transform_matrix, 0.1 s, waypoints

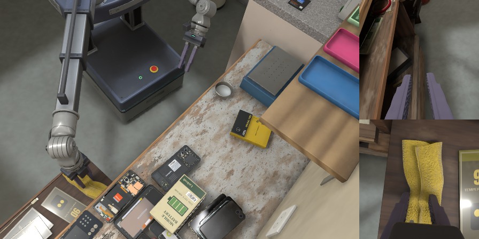R 677 -620 665, 17 2 -99, 21 -98 1, 30. L 548 -68 733, 30 -65 -70, -95 -22 -20, 24. Camera 1074 -638 1740, -31 35 -88, 65 76 7
right matrix: 0.964 0.211 0.165 0.677 0.210 -0.977 0.021 -0.620 0.166 0.015 -0.986 0.665; gripper: 0.030
left matrix: 0.027 -0.955 0.297 0.548 -0.731 -0.221 -0.645 -0.068 0.682 -0.199 -0.704 0.733; gripper: 0.024

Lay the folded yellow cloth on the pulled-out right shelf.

right matrix: 0.963 0.211 0.166 0.677 0.210 -0.977 0.021 -0.620 0.166 0.015 -0.986 0.666; gripper: 0.034
left matrix: 0.024 -0.958 0.287 0.548 -0.729 -0.213 -0.650 -0.068 0.684 -0.194 -0.703 0.734
